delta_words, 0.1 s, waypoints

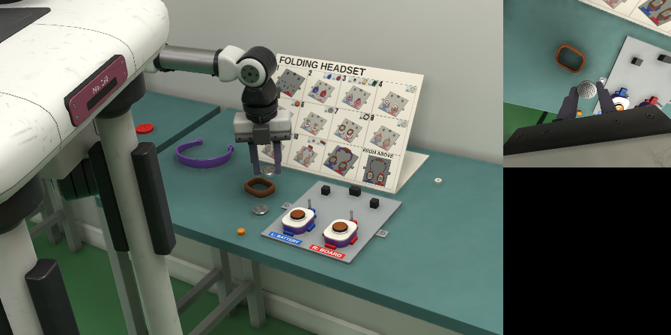R -43 725 1270, 0 100 0, 100 0 -9, 34. Base. Camera 1546, -5 49 87, 99 10 0

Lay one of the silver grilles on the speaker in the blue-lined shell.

R right 40 down 10 near 90 tipaway 0 close 3 B500500500
